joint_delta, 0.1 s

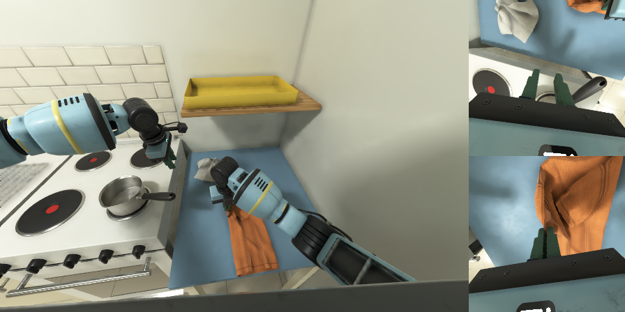R joints 53 -1 -51 76 34 -106 40, 451 9 886, 0 0 -100, 21 -98 0, 4. L joints 108 40 -101 93 91 -73 -33, 533 202 1066, 20 -9 -97, -98 -8 -20, 28. Torso joints 514. Base. Head -3 40. Camera 101 -4 1449, 76 -4 -64, -5 -100 0

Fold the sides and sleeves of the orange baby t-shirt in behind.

R509528491511526506410502 B500500500
